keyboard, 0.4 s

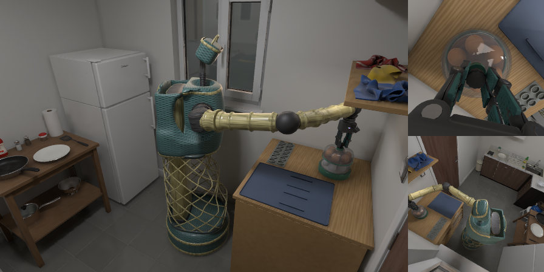R 843 739 1304, -1 100 0, -100 -1 7, 32. Base. Camera 956, 0 47 88, 100 0 0

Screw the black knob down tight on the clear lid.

> z19
